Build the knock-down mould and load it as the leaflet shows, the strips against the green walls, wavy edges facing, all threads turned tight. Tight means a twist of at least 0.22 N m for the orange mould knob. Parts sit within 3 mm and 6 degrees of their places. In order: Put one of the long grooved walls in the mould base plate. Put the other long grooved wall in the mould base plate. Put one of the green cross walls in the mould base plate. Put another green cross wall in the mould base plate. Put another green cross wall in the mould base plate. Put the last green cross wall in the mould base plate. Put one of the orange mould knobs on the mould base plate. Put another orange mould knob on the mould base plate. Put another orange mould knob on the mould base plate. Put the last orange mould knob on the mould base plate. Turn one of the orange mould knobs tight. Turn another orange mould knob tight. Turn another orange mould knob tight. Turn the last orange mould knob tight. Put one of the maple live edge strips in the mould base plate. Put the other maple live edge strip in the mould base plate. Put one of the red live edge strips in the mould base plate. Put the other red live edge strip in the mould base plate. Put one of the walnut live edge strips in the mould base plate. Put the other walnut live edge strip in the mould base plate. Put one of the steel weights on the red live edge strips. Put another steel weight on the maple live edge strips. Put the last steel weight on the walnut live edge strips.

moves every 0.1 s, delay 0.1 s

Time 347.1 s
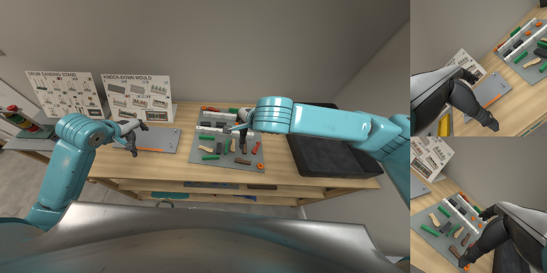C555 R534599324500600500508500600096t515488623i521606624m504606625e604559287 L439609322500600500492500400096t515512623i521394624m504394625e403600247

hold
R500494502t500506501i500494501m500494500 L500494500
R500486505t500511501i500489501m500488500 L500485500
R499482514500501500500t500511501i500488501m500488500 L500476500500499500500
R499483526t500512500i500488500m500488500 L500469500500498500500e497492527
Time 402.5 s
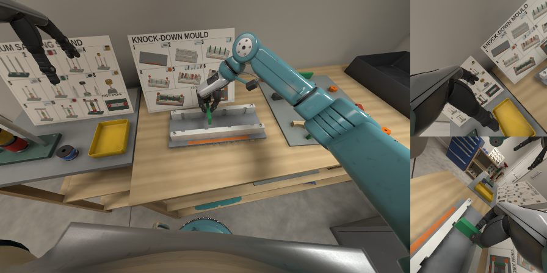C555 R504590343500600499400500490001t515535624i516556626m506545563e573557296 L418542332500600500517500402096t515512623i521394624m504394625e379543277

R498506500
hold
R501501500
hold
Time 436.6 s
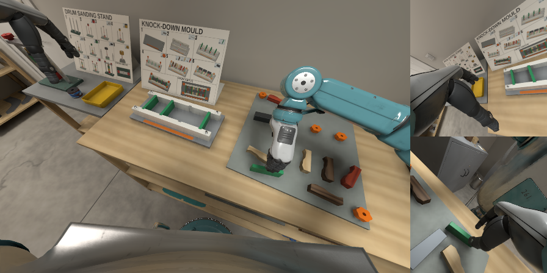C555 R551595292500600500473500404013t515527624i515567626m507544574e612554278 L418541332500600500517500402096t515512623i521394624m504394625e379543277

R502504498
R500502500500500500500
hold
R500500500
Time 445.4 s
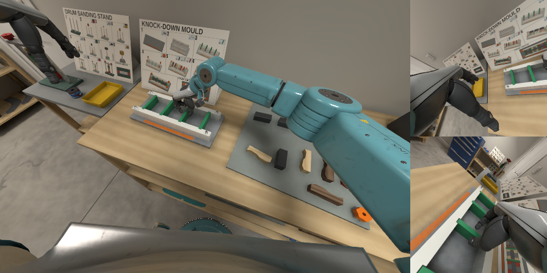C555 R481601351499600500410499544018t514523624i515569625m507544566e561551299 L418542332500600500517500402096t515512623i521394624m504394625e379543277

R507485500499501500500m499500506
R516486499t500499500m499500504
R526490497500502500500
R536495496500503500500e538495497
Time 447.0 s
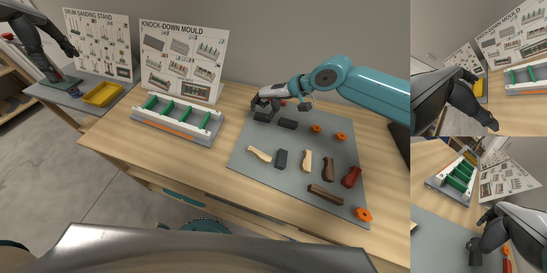C555 R558594342499600500428500570029t515516625i515577625m506544574e620545272 L418541332500600500517500402096t515512623i521394624m504394625e379543277

R563500493500508500500
R563500493500508499500
R561500493499507499500
R560500493499506499500
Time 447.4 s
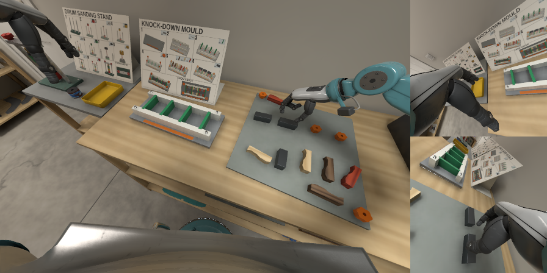C555 R585594339500600500437500577029t515516625i515577625m506544574e629544257 L418541332500600500517500402096t515512623i521394624m504394625e379543277

R555500494500506500500
R549501495500505500500e506494484
R541503496500504499500
R534505497500503499500
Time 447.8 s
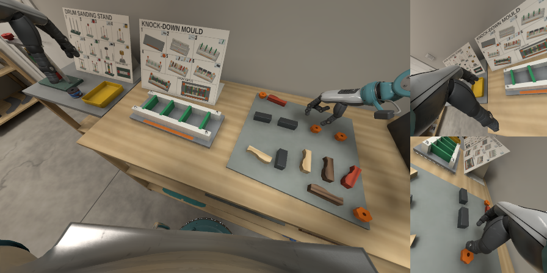C555 R608594336500600500443500582029t515516625i515577625m506544574e633543248 L418541332500600500517500402096t515512623i521394624m504394625e379543277

R522511497
R511514499500501500500
R504511500
R501505500
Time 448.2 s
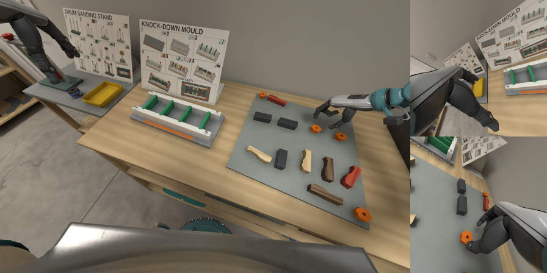C555 R616599335500600499445500583029t515516625i515577625m506544574e633543246 L418542332500600500517500402096t515512623i521394624m504394625e379543277

hold
hold
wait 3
R500512501
R501523502
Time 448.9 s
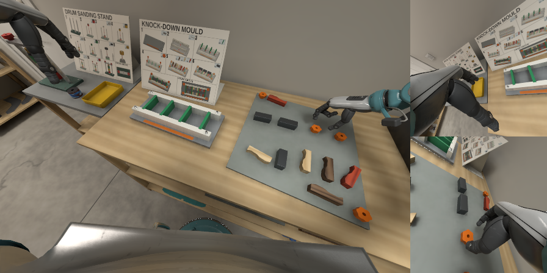C555 R616599335500600500445500583029t515516625i515577625m506544574e633543246 L418542332500600500517500402096t515512623i521394624m504394625e379543277

R501526502500499500500
R500520501
R499511500
R500504500
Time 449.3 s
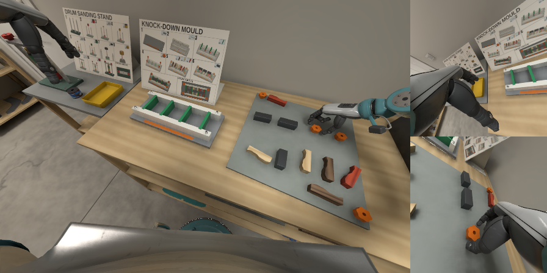C555 R616609336500600499444500583029t515516625i515577625m506544574e632547248 L418542332500600500517500402096t515512623i521394624m504394625e379543277

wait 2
Rt500503500i500497500
Rt500505500i500495500
Rt500505500i500495500
Rt500505500i500495500
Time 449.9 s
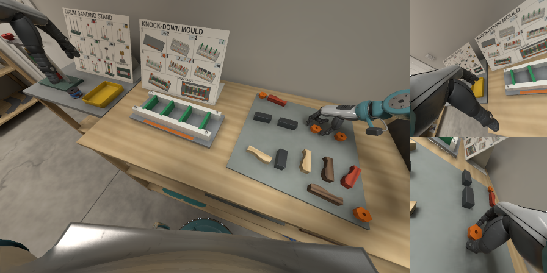C555 R616610336500600500444500583026t515518625i515575625m506544574e632547248 L418542332500600500517500402096t515512623i521394624m504394625e379543277

Rt500505500i500495500
Rt500505500i500495500
Rt501507498i501492498
Rt502521494i503479494m500500497
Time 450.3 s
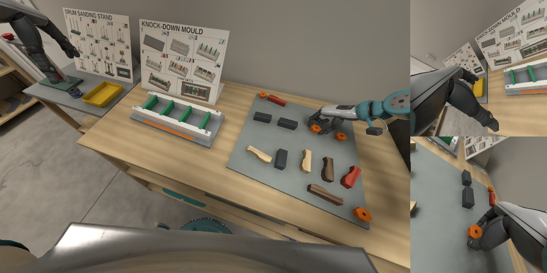C555 R616610336500600500444500583019t515523625i515571626m506544574e632547248 L418542332500600500517500402096t515512623i521394624m504394625e379543277

R500499500t503532488i505468487
R500494500t503530489i504471489m500500497
R500488500t502524493i504476493m500500497
R500485500t500515496i503484496m500500497
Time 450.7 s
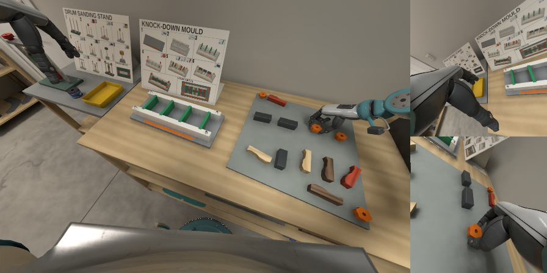C555 R616608336500600500444500583016t516525624i515569625m506544571e632547248 L418542332500600500517500402096t515512623i521394624m504394625e379543277

R499484500t500511497i501488497m500500497
R499482500t500510498i501489497m500500497
R498479500t500509499i501490498m500500497
R492474501m500500497
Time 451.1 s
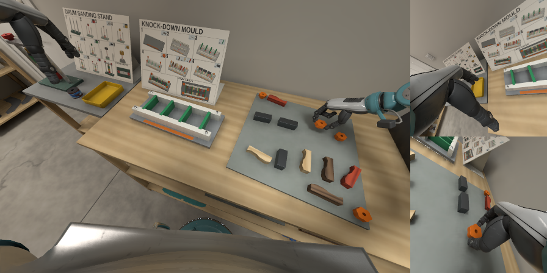C555 R616601336500600500444500583018t515524624i515569625m506544567e633545247 L418542332500600500517500402096t515512623i521394624m504394625e379543277

R484472503t501511498i501490498m500500497
R470476505500499500500m500501498e499492506
R457484507
R446492508500499500500t501509498i501491498m500501499
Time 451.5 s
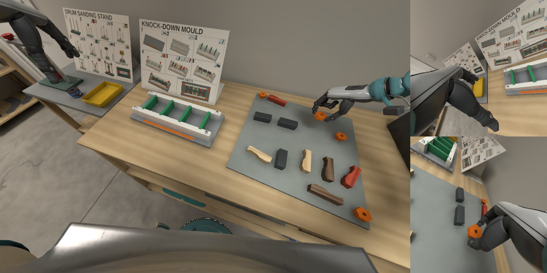C555 R607590337500600500444500583018t515524625i515569625m506544563e633541248 L418541332500600500517500402096t515512623i521394624m504394625e379543277

R440498509t501511498i502490498
R438500509500499501500t501512497i502488497
R437500510500498501500t501514497i502486497e485502530
R437500510t501512497i501488497e482501532
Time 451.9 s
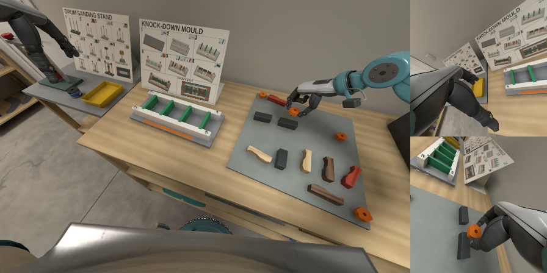C555 R582589341500600499443500582018t515524624i515569625m506545563e629542257 L418541332500600500517500402096t515512623i521394624m504394625e379543277

R437500510501498500500t501511498i501490498e478502534
R437500509t501508498i501492498e474503535
R437500509500499500500e470503536
R438500509500499500500e467502535
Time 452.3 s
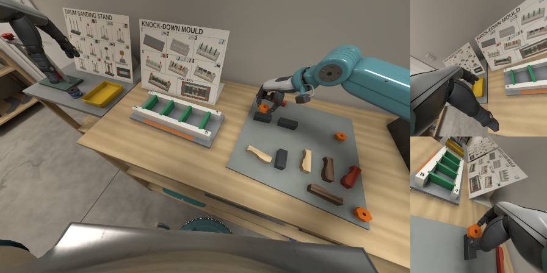C555 R555589346500600500441500581018t515524624i515569625m506545563e620543272 L418541332500600500517500402096t515512623i521394624m504394625e379543277

R441500509500498500500t500510498i501491498
R446500508t501512498i502489498
R451500507t501513497i502488497
R458500506501499501500
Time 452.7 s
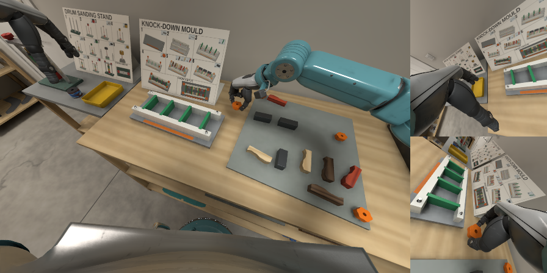C555 R530589349501600499439501579018t515524624i516569625m506545563e605544286 L418541332500600500517500402096t515512623i521394624m504394625e379543277

R465500506t501512497i501488497
R473500504
R479500503e483497508
R488502502
